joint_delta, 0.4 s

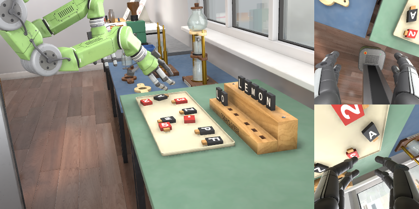R joints -22 -35 54 81 8 -68 -23, 526 -65 90, 67 9 -73, 27 89 36, 40, tips 19 -28 147, 18 28 147, -18 27 146, -18 -27 146. L joints -4 -56 78 92 126 143 -136, 346 169 147, 6 -5 -100, 10 -99 5, 126, tips 18 74 147, 18 -74 147, -18 -74 147, -18 74 147. Torso joints 758. Base. Camera -14 -1406 460, 33 89 -31, 93 -36 -8

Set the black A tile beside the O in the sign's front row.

R451540517458565404214501t500500500i500500500m500500500r500500500 B500500500
